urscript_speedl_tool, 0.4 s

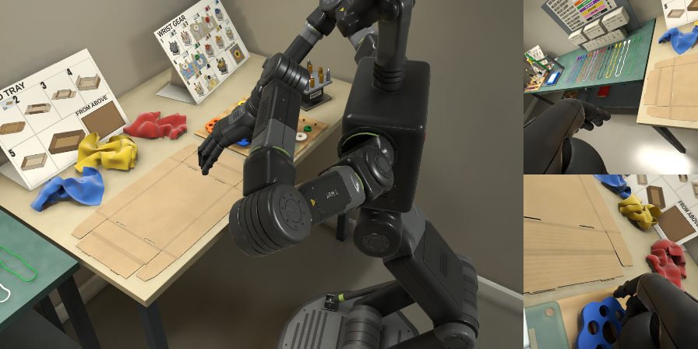R -92 1042 1453, 0 100 0, -99 0 -10, 69, tips 15 -11 123, 15 104 124, 7 43 74, -10 40 66, -22 39 60. L -78 682 870, 0 100 0, 100 0 7, 96, tips 15 12 123, 21 -106 124, 4 -106 125, -13 -107 122, -28 -104 102. Base. Camera 1069, -2 64 77, 100 3 0

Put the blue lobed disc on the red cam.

speedl(in_tool([0.000, 0.000, 0.000, 0.00, 0.00, 0.00]), a=5) # right
rq_move(103) # right
set_thumb([0.000, 0.008, 0.001]) # right
set_index([0.000, -0.020, 0.001]) # right
set_middle([0.000, 0.000, 0.000]) # right
set_ring([0.000, 0.000, 0.000]) # right
set_little([0.000, 0.000, 0.000]) # right
speedl(in_tool([0.000, 0.000, 0.000, 0.00, 0.00, 0.00]), a=5) # left
rq_move(0) # left
set_thumb([0.000, 0.000, 0.000]) # left
set_index([0.000, 0.000, 0.000]) # left
set_middle([0.000, 0.000, 0.000]) # left
set_ring([0.000, 0.000, 0.000]) # left
set_little([0.000, 0.000, 0.000]) # left
set_base([0.000, 0.000, 0.000])
